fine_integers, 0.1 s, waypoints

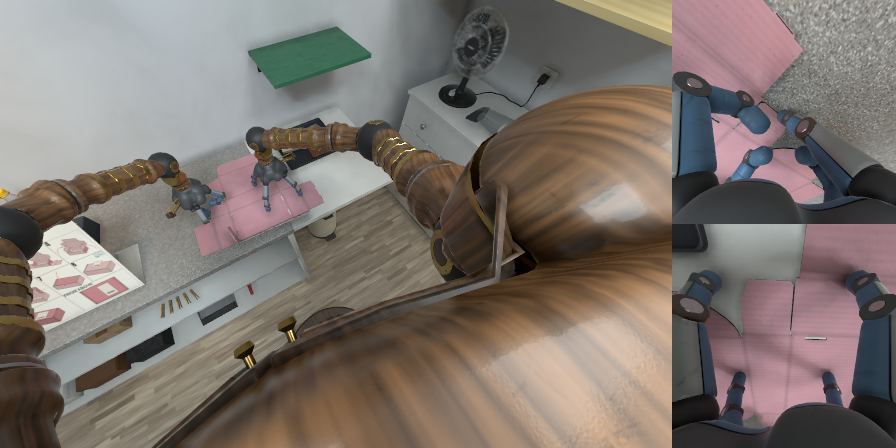R 768 -118 17, 0 0 -100, -71 70 0, 195, tips 0 -110 179, 110 0 179, 0 110 178, -110 0 178. L 807 190 18, 0 0 -100, 3 100 0, 14, tips 0 0 179, 34 0 132, 0 -34 132, -34 0 132. Base. Camera 93 -32 848, 40 -24 -88, -51 -86 0
76833,-11788,1747,-12180,28958,-76,19540,0,-10987,17880,10966,8,17881,37,11039,17797,-11032,-28,17835,80680,19008,1809,-458,-31405,-35,1424,0,-33,17877,3431,-23,13247,9,-3417,13218,-3395,0,13219,0,0,0

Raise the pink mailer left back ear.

76672,-11850,825,-12060,28890,-463,19499,0,-10955,17894,10945,-171,17904,-217,10859,17962,-10634,67,18016,80647,17612,2035,-594,-31389,59,1351,0,-50,17857,3440,-27,13238,6,-3390,13154,-3406,-1,13211,57,85,2
